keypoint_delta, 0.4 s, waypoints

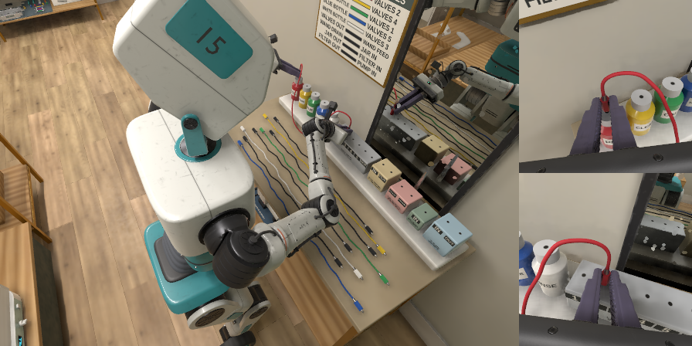R 337 819 867, 64 55 54, 65 0 -76, 13. L 165 773 1190, 82 55 15, 18 0 -98, 13. Base. Camera 942, 0 78 63, 100 1 0

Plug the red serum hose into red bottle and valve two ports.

R502512501506504487489505508 L502506501496504512501504486 B500500500
